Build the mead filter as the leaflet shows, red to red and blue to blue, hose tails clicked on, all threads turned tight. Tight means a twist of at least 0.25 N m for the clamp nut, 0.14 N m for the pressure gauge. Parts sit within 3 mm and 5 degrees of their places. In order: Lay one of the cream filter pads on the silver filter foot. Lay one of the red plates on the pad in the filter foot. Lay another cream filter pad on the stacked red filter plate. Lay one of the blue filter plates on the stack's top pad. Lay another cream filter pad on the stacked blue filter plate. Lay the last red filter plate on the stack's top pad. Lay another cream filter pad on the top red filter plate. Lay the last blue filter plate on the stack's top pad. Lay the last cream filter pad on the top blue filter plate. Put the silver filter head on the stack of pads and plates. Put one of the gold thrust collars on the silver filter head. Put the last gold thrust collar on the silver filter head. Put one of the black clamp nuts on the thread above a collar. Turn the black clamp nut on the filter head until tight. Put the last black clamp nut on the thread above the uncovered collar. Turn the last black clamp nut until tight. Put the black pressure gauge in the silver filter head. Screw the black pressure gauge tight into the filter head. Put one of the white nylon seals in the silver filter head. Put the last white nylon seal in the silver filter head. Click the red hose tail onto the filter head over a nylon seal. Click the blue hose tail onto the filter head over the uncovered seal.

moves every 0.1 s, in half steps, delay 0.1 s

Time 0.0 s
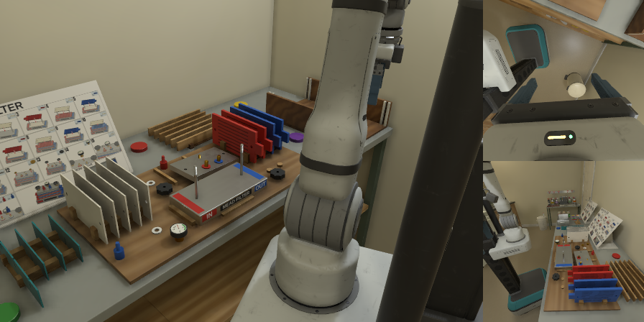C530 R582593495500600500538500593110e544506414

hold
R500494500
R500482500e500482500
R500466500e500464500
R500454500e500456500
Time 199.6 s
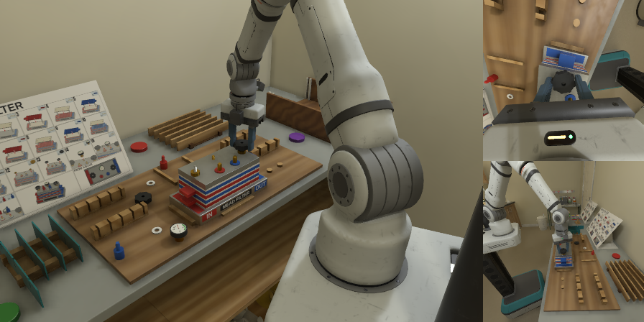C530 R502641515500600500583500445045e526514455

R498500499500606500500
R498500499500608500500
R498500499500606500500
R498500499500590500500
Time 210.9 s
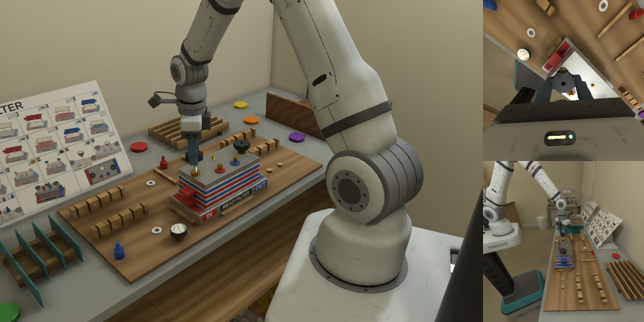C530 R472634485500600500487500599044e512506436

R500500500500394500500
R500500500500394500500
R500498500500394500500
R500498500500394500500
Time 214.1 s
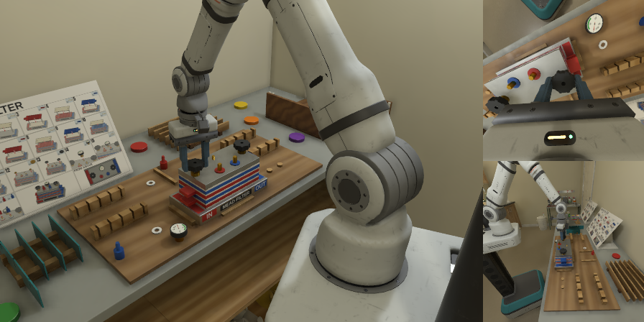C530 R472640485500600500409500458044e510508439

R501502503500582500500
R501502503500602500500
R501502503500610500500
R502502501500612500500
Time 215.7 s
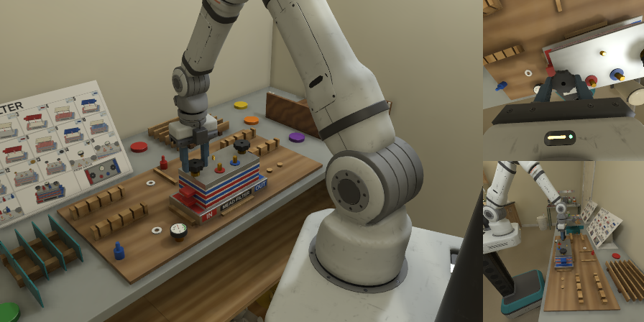C530 R472640485500600500589500545044e510508439

R500500500500610500500
R500500500500610500500
R500500500500610500500
R500500500500610500500
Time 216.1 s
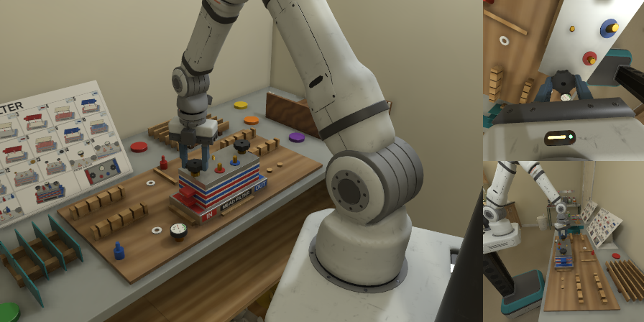C530 R472640485500600500594500465044e510508439

R500500500500610500500
R500500500500610500500
R500500500500610500500
R500500500500610500500
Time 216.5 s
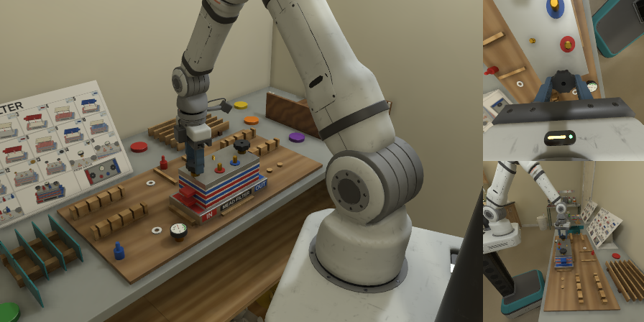C530 R472640485500600500539500408044e510509439

R499500502500610500500
R499500502500606500500
R499500502500592500500
R499500502500572500500
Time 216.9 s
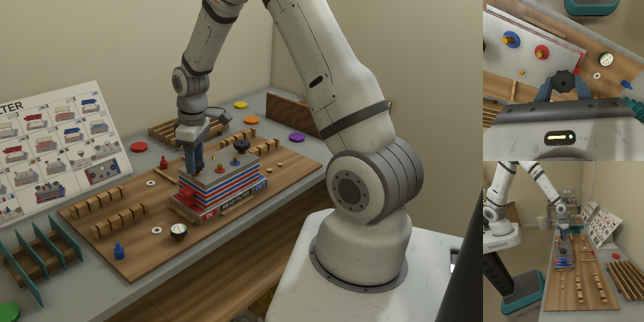C530 R472640485500600500462500408044e510509439

R499500502500540500500
R499500502500514500500
hold
hold
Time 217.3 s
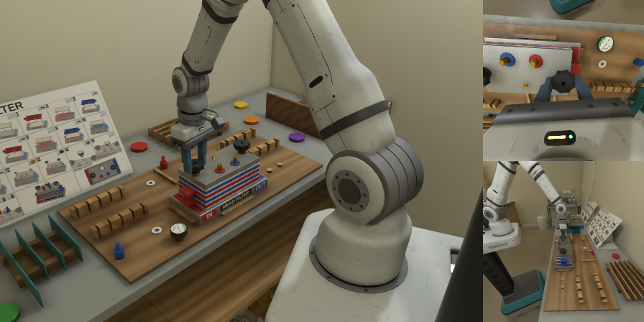C530 R472640485500600500439500421044e510509439

R500500500500496500511
R502500501500490500500
R502500501500468500500
R500498500500442500500
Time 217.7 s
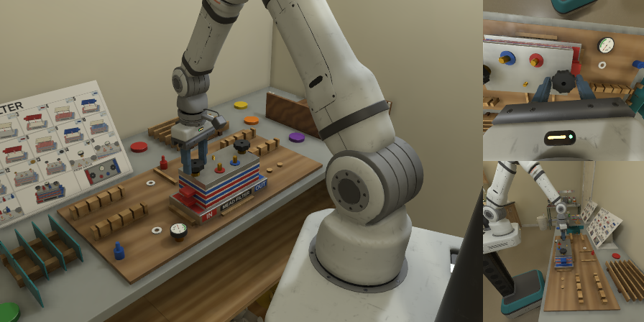C530 R472640485500600500444500417054e510509439

R500498500500416500500
R500500500500398500500
R500500500500392500500
R500500500500390500500
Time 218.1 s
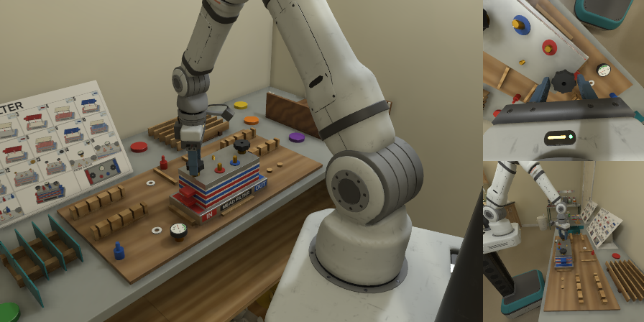C530 R472640485500600500506500400055e510509439

R500500500500388500500
R501500498500388500500
R501500498500390500500
R500500500500390500500
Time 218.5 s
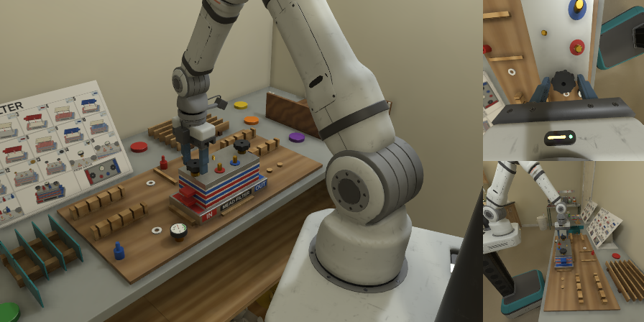C530 R472640485500600500578500437055e510508439

R500500500500388500500
R500500500500388500500
R500498500500390500500
R500498500501390498500
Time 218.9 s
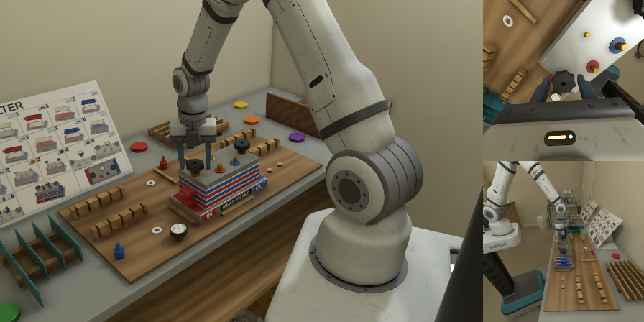C530 R472640485499600500599501515055e510508439

R502500501501390498500
R500500500498388499500
R500500500498388499500
R500500500500390500500
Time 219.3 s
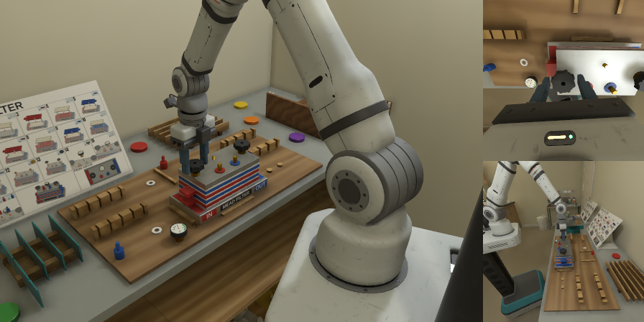C530 R472640485500600500556500583055e510509439

R500500500500390500500
R500498500500388500500
R500500500500388500500
R500500500500390500500
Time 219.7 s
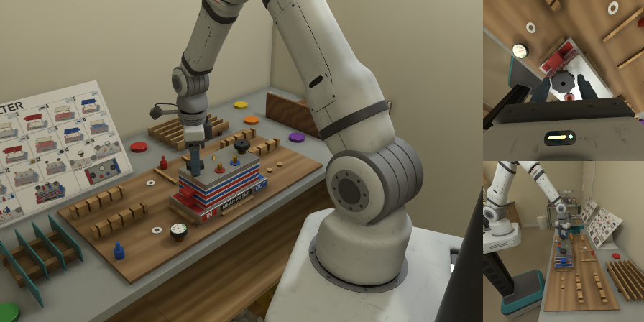C530 R472640485500600500477500597055e510509439

R500500500500390500500
R502500501500390500500
R502500501500390500500
R500498500500392500500
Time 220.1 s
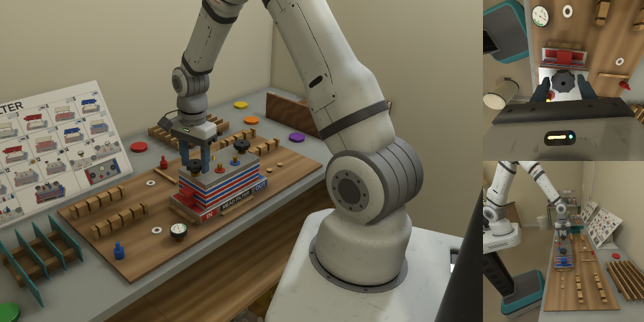C530 R472640485500600500413500549055e510509439

R500498500500406500500
R501500498500428500478
R501500498500462500500
R500500500500496500500
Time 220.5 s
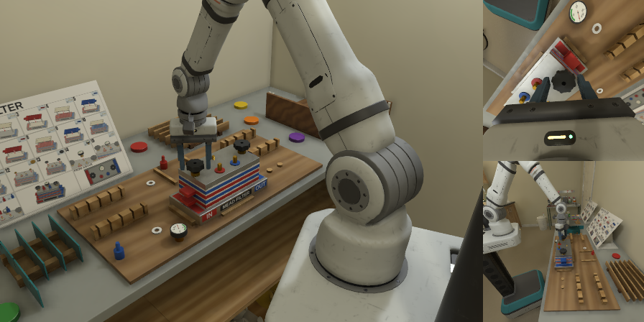C530 R472640485500600500401500489052e510508439

R500500500500530500500
R502500501500558500500
R500500500500584500500
R500500500500602500500
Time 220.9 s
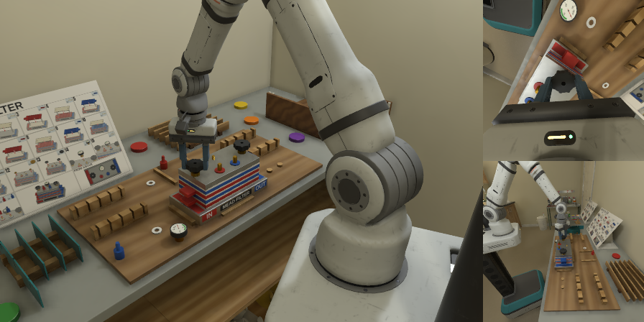C530 R472640485500600500402500517044e510509439

R500500500500610500500
R500500500502612501500
R500500500502612501500
R500500500502610501500
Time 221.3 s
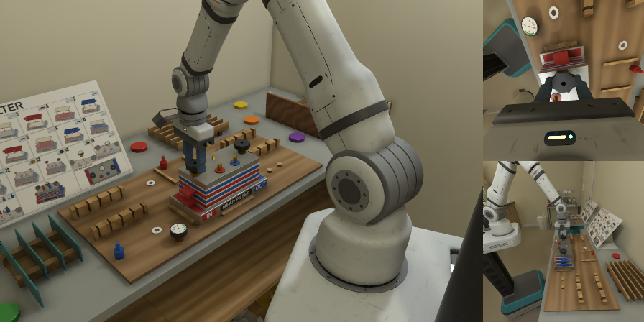C530 R472640485500600500445500584044e510509439

R500500500502610501500
R500500500502612501500
R500500500502612501500
R500500500502612501500
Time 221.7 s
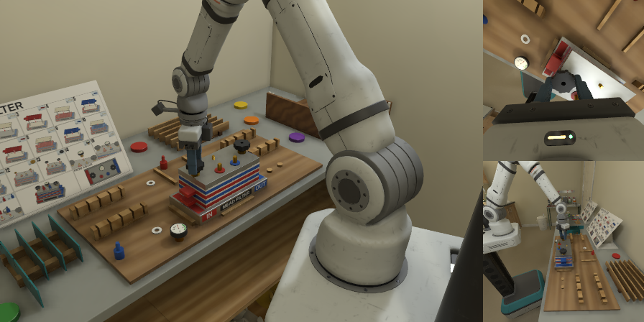C530 R472640485500600500525500597044e510509439

R502500501501610498500
R502500501501610498500
R502500501501612498500
R502500501501612498500
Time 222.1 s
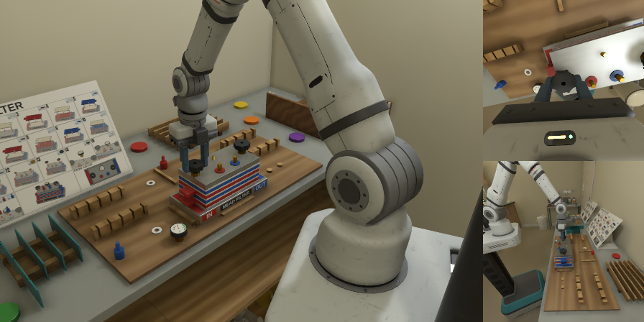C530 R472640485499600500588501547044e510509439

R502500501501610498500
R502500501501610498500
R502500501501612498500
R502500501501612498500
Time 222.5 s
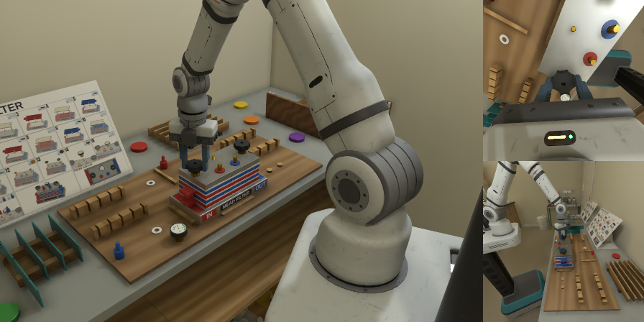C530 R472640485499600500594501467044e510509439

R502500501500612500500
R502500501500610500500
R502500501500610500500
R502500501500612500500
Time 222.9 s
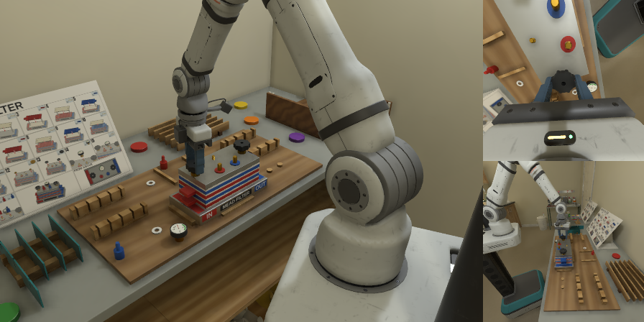C530 R472640485499600500540500408044e510508439

R502500501500612500500
R502500501500608500500
R502500501500592500500
R502500501500572500500
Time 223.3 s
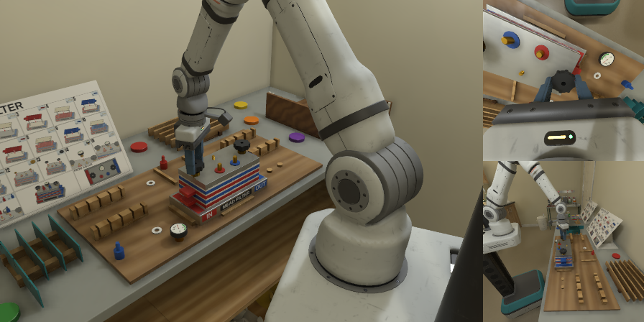C530 R472640485500600500461500408044e510509439

R502500501500542500500
hold
hold
hold
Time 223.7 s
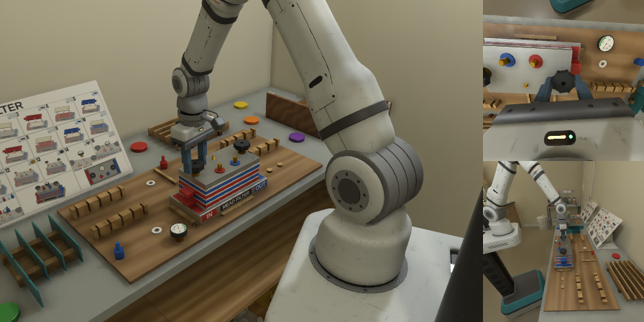C530 R472640485500600500439500421044e510509439

R502500501500496500511
R502500501500490500500
R500500500500468500500
R500500500500442500500
R500500500500416500500
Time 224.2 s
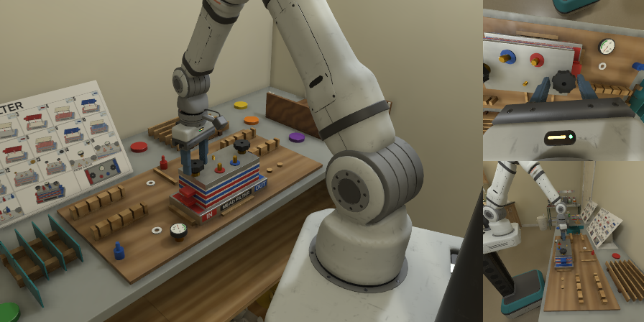C530 R472640485500600500448500415055e510509439

R500500500500398500500
R500498500500392500500
R500498500500390500500
R500500500500388500500
